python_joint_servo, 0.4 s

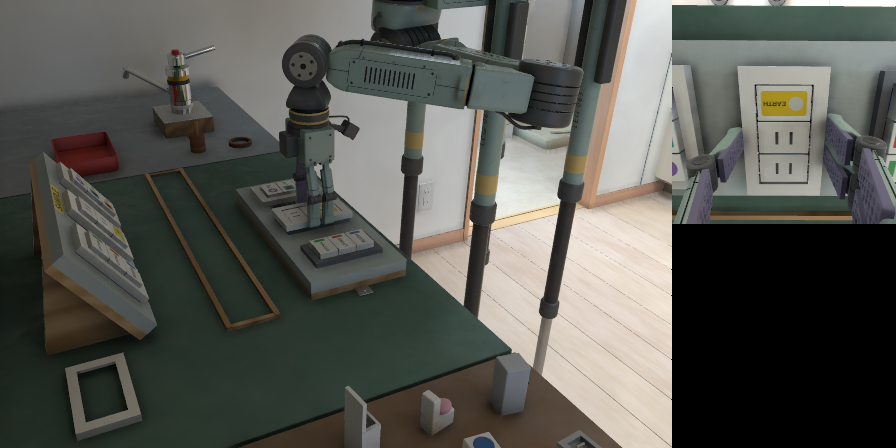R joints -100 91 81 135 -97 -96 -35, 510 185 58, 0 0 -100, 0 100 0, 69. Torso joints 611. Base. Camera 891 1087 540, -38 -80 -47, -90 43 0
arm.servo_j([-1.748, 1.587, 1.405, 2.349, -1.698, -1.678, -0.611])
arm.gripper.move(0.069)
torso.move(0.611)
base.move(0.000, 0.000, 0.000)

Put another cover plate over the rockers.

arm.servo_j([-1.749, 1.573, 1.448, 2.352, -1.659, -1.658, -0.608])
arm.gripper.move(0.057)
